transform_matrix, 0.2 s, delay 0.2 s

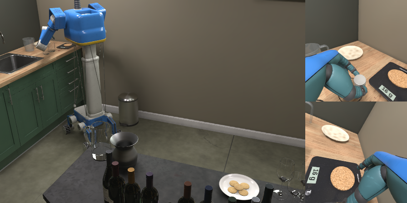R 617 -161 136, 3 21 -98, 100 0 3, 70, tips 15 -12 123, 15 101 125, 6 44 74. L 602 74 166, 12 -63 -76, -98 -19 0, 16, tips 15 -25 124, 15 -68 125, 6 -44 72. Base. Camera -2941 1531 1127, 69 -58 -44, -64 -77 0
right matrix: -0.007 1.000 0.026 0.617 0.978 0.002 0.209 -0.161 0.209 0.027 -0.977 0.136; gripper: 0.070; thumb: 0.015 -0.012 0.123; index: 0.015 0.101 0.125; middle: 0.006 0.044 0.074
left matrix: 0.145 -0.983 0.116 0.602 -0.751 -0.186 -0.634 0.074 0.644 0.005 -0.765 0.166; gripper: 0.016; thumb: 0.015 -0.025 0.124; index: 0.015 -0.068 0.125; middle: 0.006 -0.044 0.072
base: 0.000 0.000 0.000

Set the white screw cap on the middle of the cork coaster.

right matrix: 0.132 0.988 0.077 0.538 0.887 -0.153 0.436 -0.189 0.442 0.011 -0.897 0.168; thumb: 0.016 -0.013 0.123; index: 0.015 0.105 0.123
left matrix: 0.095 -0.993 0.076 0.640 -0.763 -0.121 -0.635 -0.017 0.639 0.002 -0.769 0.155; gripper: 0.013; thumb: 0.015 -0.027 0.124; index: 0.015 -0.066 0.125
